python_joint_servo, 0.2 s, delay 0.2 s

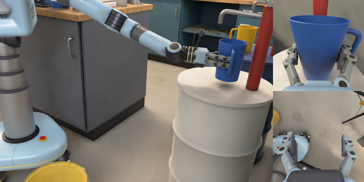R joints 28 29 97 31 -115 4, 485 -405 677, 0 0 -100, 0 -100 0, 104. L joints 17 61 45 -55 -27 -59, 435 961 814, 45 89 -1, 89 -45 0, 92. Torso joints 267. Camera 1313 406 1106, -89 18 -42, 18 98 3
right.servo_j([0.490, 0.510, 1.687, 0.534, -2.012, 0.062])
right.gripper.move(0.104)
left.servo_j([0.304, 1.058, 0.778, -0.968, -0.469, -1.033])
left.gripper.move(0.092)
torso.move(0.267)

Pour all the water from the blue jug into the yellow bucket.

right.servo_j([0.489, 0.512, 1.687, 0.536, -2.011, 0.063])
left.servo_j([0.333, 1.048, 0.887, -0.916, -0.401, -1.143])
left.gripper.move(0.082)
